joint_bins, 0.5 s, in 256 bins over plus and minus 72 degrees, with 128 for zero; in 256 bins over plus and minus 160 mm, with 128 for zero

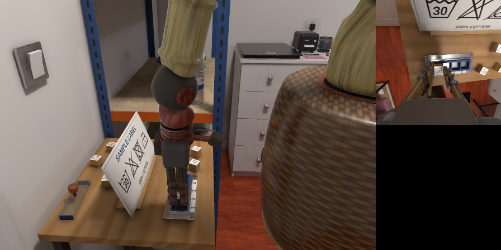R joints -27 -2 86 83 -32 15 35, 363 128 56, 6 -13 -99, 40 -91 14, 25. Torso joints 442. Camera 116 547 483, 42 -79 -45, -88 -47 -1

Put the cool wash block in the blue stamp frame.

128 131 129 126 124 127 132 34 130
